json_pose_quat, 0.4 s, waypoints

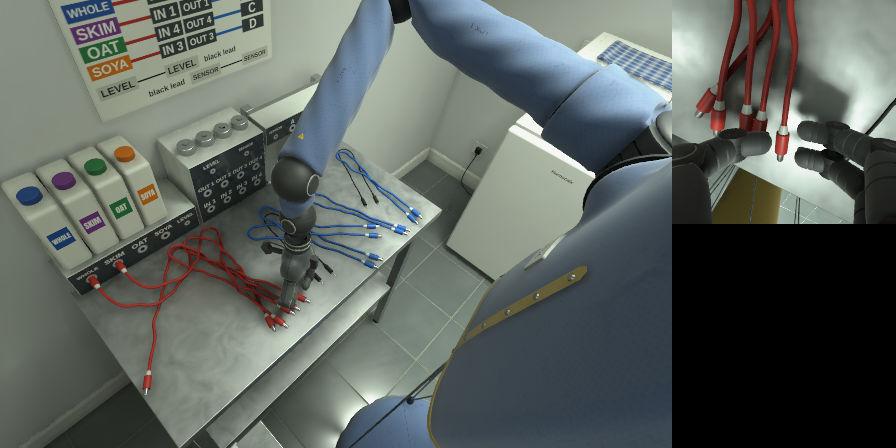R 539 8 23, -9 8 -99, 29 -95 -11, 24, tips 0 -24 159, 15 22 160, -15 22 160. Base. Camera 244 390 898, 31 -55 -77, -80 -59 10
{"arm": {"position": [0.539, 0.008, 0.023], "rotation": [0.048, -0.987, -0.147, 0.036], "gripper": 0.024, "thumb": [0.000, -0.024, 0.159], "index": [0.015, 0.022, 0.160], "middle": [-0.015, 0.022, 0.160]}, "base": [0.000, 0.000, 0.000]}

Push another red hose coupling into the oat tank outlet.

{"arm": {"position": [0.544, -0.009, 0.010], "rotation": [0.020, -0.981, -0.190, 0.030], "thumb": [0.000, -0.023, 0.159]}, "base": [0.000, 0.000, -0.001]}
